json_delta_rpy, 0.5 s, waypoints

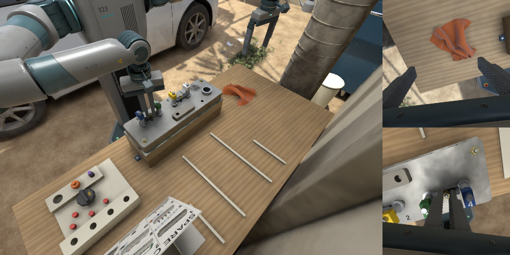R 486 -143 974, 0 0 -100, -44 -90 0, 12. L 544 448 1039, 0 0 -100, -18 -98 0, 128. Base. Camera 918 -356 1482, -43 43 -79, 70 72 1

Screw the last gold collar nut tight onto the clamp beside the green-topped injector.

{"right": {"position": {"x": -0.1, "y": -0.5, "z": 0.5}, "rotation": {"roll": -0.3, "pitch": 0.3, "yaw": -5.6}, "grip": 0.00}, "left": {"position": {"x": -0.1, "y": -0.7, "z": 0.4}}, "base": {"forward": -0.1, "left": 0.1, "turn_left": 0.0}}
